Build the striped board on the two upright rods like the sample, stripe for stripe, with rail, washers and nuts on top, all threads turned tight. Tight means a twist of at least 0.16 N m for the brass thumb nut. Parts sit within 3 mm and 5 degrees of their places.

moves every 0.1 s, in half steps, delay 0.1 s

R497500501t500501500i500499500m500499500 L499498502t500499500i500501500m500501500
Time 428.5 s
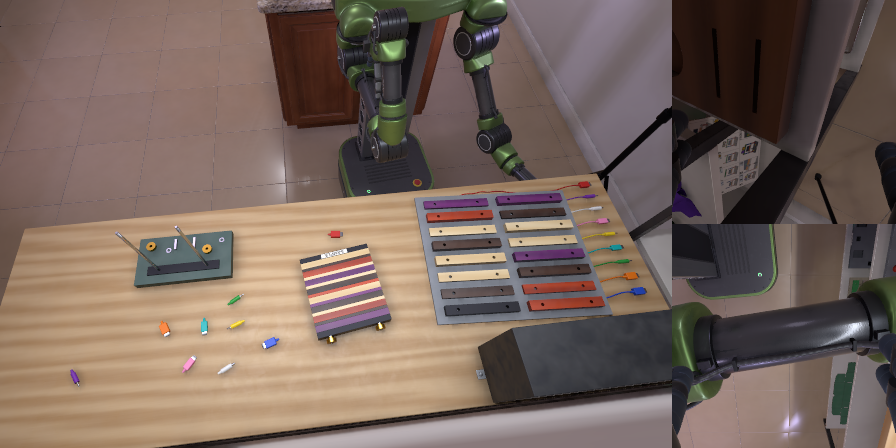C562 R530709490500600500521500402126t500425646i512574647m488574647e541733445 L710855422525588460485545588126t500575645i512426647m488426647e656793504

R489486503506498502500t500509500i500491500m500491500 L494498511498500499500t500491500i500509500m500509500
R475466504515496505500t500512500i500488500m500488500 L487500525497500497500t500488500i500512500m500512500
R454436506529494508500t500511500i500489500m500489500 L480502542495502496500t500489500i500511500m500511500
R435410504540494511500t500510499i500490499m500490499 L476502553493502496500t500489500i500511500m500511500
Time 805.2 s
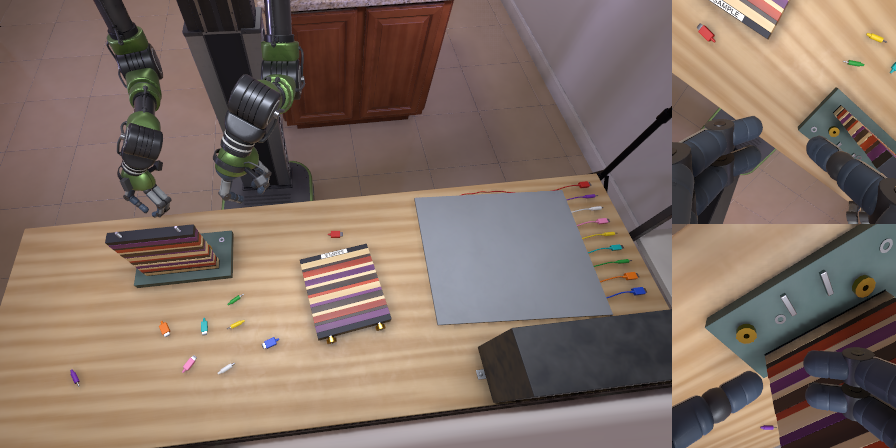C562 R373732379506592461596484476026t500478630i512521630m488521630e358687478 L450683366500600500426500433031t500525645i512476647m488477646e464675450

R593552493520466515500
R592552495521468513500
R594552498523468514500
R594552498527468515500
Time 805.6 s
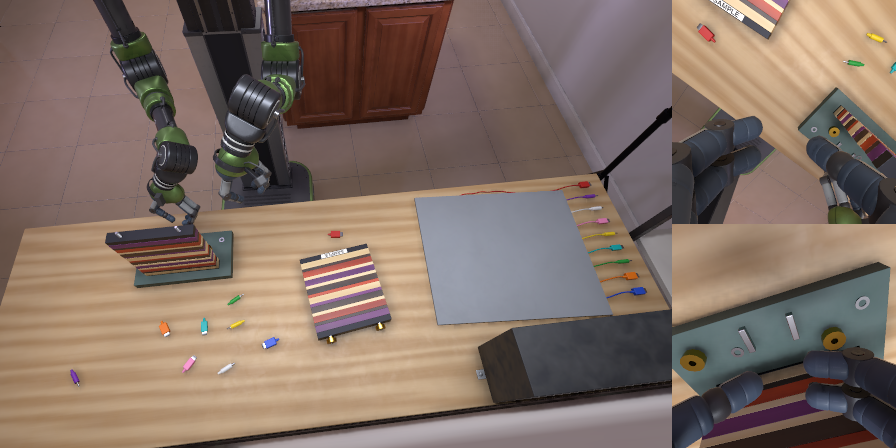C562 R389742378503596472600495494026t500478630i512521630m488521630e365685469 L450683366500600500426500433031t500525645i512476647m488477646e464675450

R592550497529470514500
R582544496528474511500
R568538498527478509500
R548532495521484507500
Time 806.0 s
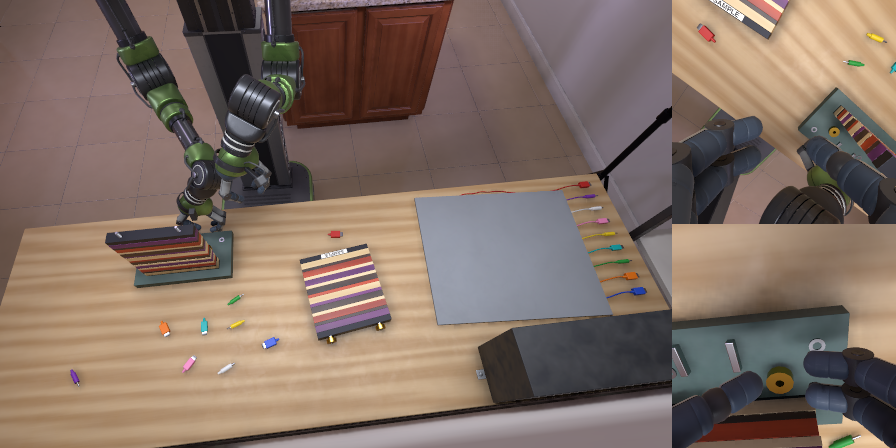C562 R405751377498599488599503512026t500478630i512521630m488521630e376679456 L450683366500600500426500433031t500525645i512476647m488477646e464675450

R531526496515490505500
R514516496 L497498503
hold
hold
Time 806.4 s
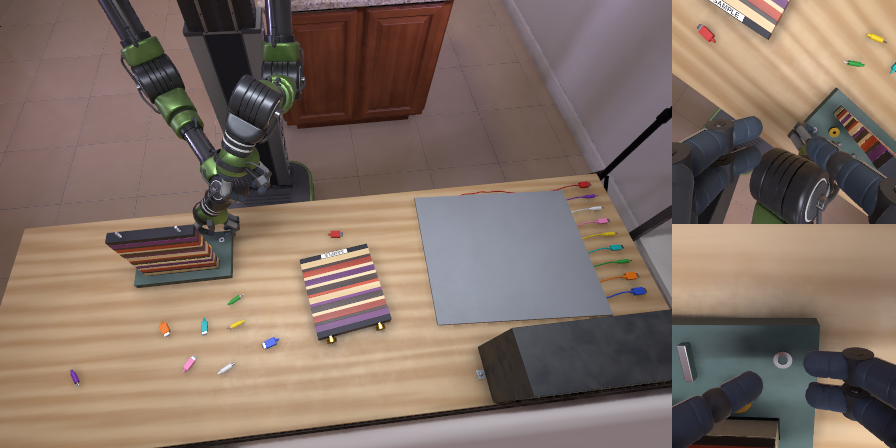C562 R412756376495600499598506520026t500478630i512521630m488521630e384672447 L450683366500600500426500433031t500525645i512476647m488477646e464675450

hold
hold
hold
hold
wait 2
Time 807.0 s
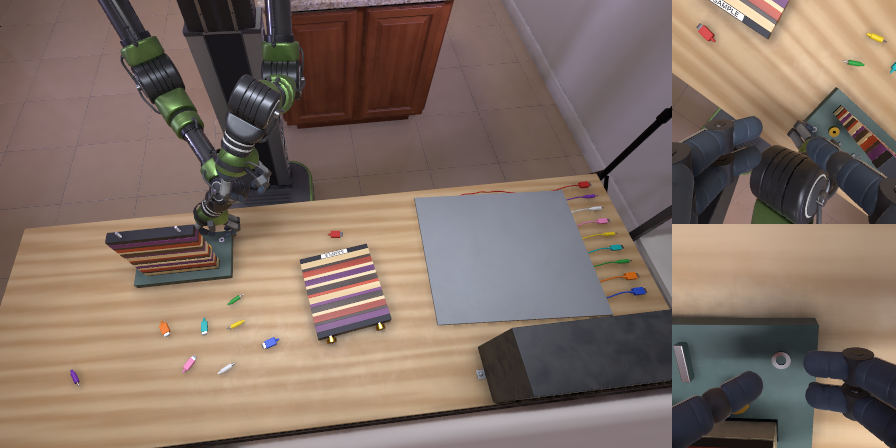C562 R412756376495600499598505520026t500478630i512521630m488521630e385672447 L450683366500600500426500433031t500525645i512476647m488477646e464675450

hold
R496518499500498500500
R494536494
R494544492
R495538496
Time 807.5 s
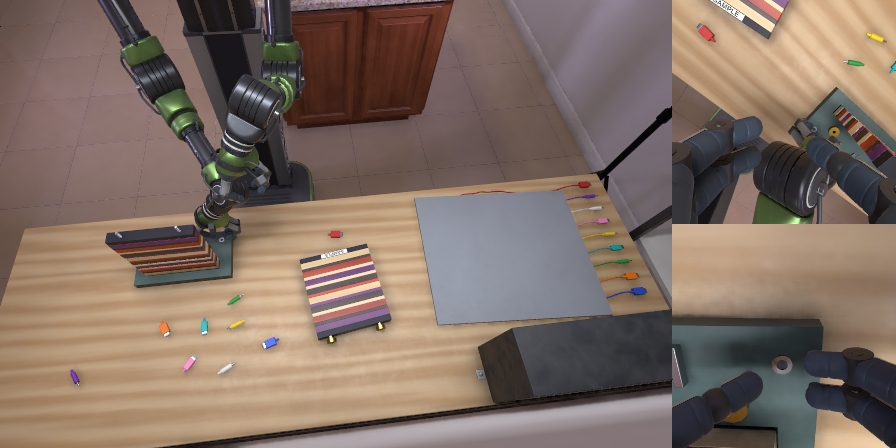C562 R412761375495600499598506521026t500478630i512521630m488521630e386669443 L450683367500600500426500433031t500525645i512476647m488477646e464675450

R498522499
hold
hold
R497500503
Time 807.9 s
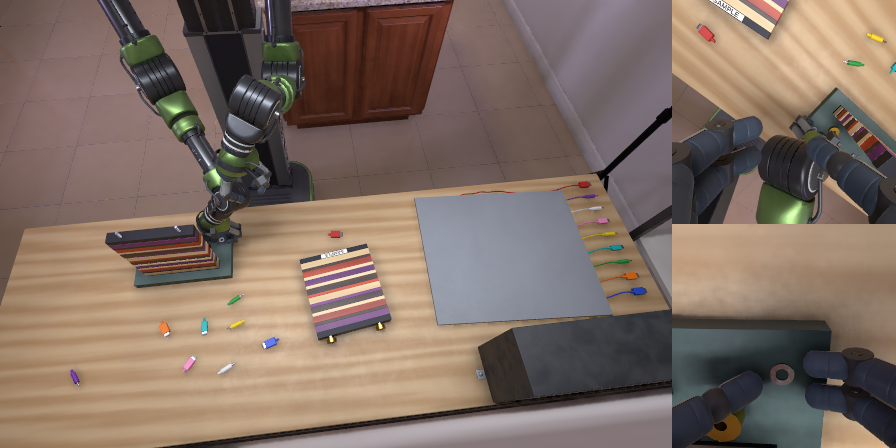C562 R412764375495600499598505521025t500478630i512520630m488520630e388667441 L450683367500600500426500433031t500525645i512476647m488477646e464675450

hold
Ri500501501m500501501
Rt500505500i500496501m500496501
hold
Rt500505500i500495500m500495500
Rt500505500i500495500m500495500
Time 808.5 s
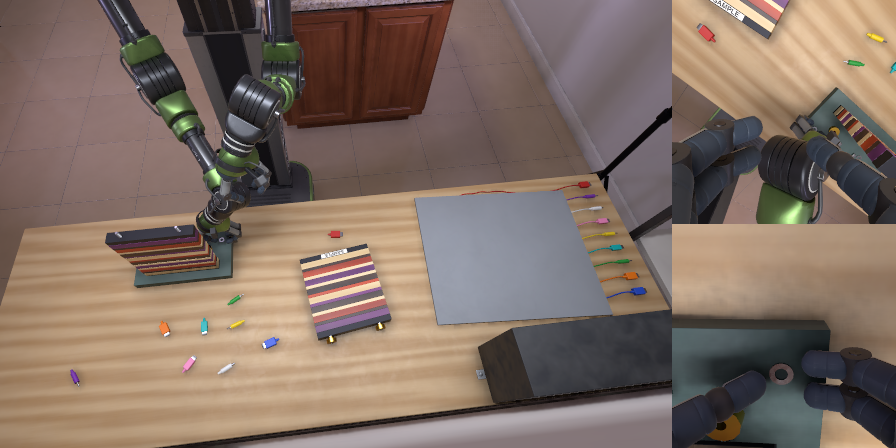C562 R412764375495600499598505521019t500482630i512518631m488518631e388667441 L450683367500600500426500433031t500525645i512476647m488477646e464675450

Rt500505500i500495500m500495500
Rt500505500i500495500m500495500
Rt500505500i500495500m500495500
Rt500505500i500495500m500495500
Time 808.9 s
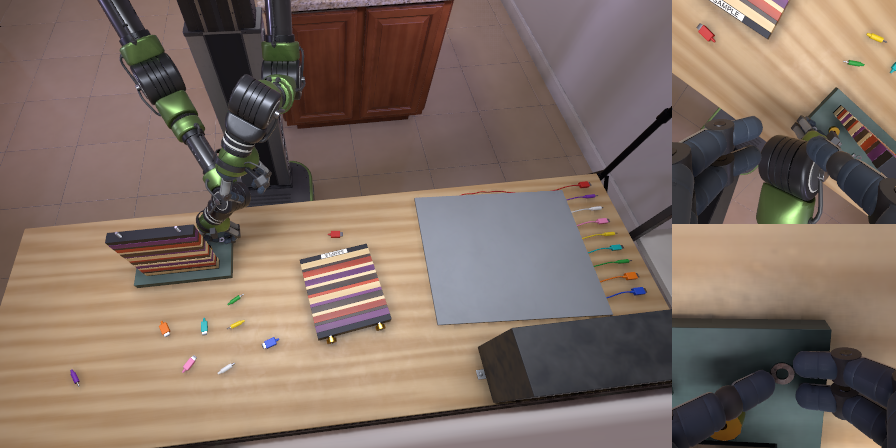C562 R412764374495600499598505521010t500486630i512514631m488514631e388667441 L450683366500600500426500433031t500525645i512476647m488477646e464675450

Rt500505500i500495500m500495500
Rt500505500i500495500m500495500
Rt500505500i500495500m500495500
Rt500502499i500499499m500499499
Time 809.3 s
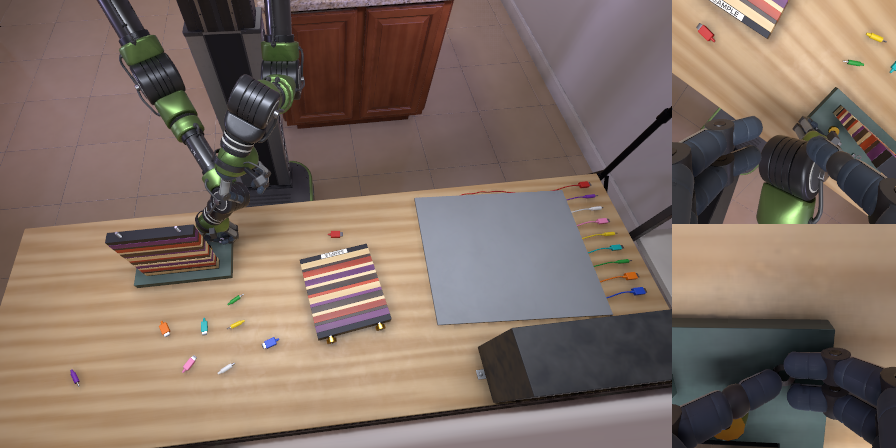C562 R411764374494600499598506521002t500490630i512509631m488508631e388667441 L450683366500600500426500433031t500525645i512476647m488477646e464675450

Rt500504496i500498497m500498497
Rt500504496
R501498504t500504497i500498498m500498498
R501488504i500498499m500498499
